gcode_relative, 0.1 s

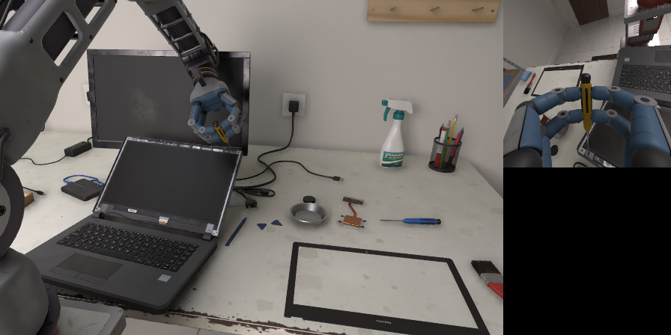R 789 -163 232, -68 -41 -61, -23 91 -35, 9, tips 18 -13 129, 18 12 129, -18 11 128, -18 -12 130. Base. Camera 45 -363 499, 90 16 -41, 18 -98 1

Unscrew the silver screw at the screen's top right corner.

G91 G1 X0.5 Y-0.8 Z0.6 A-4.7 B0.9 C4.8 S0.0
M100 (middle) 0.0 1.7 1.4
